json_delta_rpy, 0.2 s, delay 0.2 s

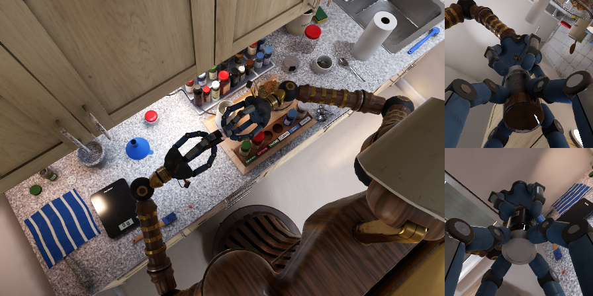R 481 -56 334, 1 100 0, -4 0 -100, 36, tips 0 -27 178, 27 -1 177, 2 29 178, -29 2 179. L 481 35 329, 0 -100 0, 24 0 -97, 37, tips 0 27 178, 21 -9 176, -16 -30 178, -34 8 180. Base. Camera 173 246 1333, 25 -22 -94, -59 -80 3

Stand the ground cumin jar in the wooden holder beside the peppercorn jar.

{"right": {"position": {"x": -0.8, "y": 0.3, "z": -0.7}, "rotation": {"roll": 0.0, "pitch": 0.7, "yaw": -0.2}, "grip": 0.11, "thumb": {"thumb_x": -1.0, "thumb_y": 0.0, "thumb_z": 0.0}, "index": {"index_x": 0.9, "index_y": -2.3, "index_z": 1.3}, "ring": {"ring_x": 0.5, "ring_y": 1.8, "ring_z": -1.1}}, "left": {"position": {"x": 0.1, "y": -0.3, "z": 0.3}, "rotation": {"roll": -0.2, "pitch": -0.6, "yaw": -0.2}, "grip": 0.10}}
